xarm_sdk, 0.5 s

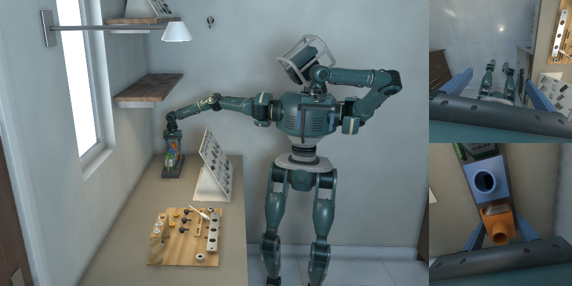R -65 -792 897, 0 0 -100, 28 -96 0, 62. L 411 68 1261, 0 0 -100, 0 -100 0, 110. Base. Camera 1829 144 1683, -89 -31 -34, -33 94 -1
right.set_servo_cartesian([-65.0, -792.4, 896.8, -179.9, 0.1, 16.5])
right.set_gripper_position(481)
left.set_servo_cartesian([411.4, 67.8, 1260.6, 180.0, -0.1, 0.1])
left.set_gripper_position(850)
base.move(0.0, 0.0, 0.0)

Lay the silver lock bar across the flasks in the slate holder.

right.set_servo_cartesian([-47.3, -786.9, 927.5, -179.9, 0.1, 16.5])
base.move(0.1, 0.0, 0.0)
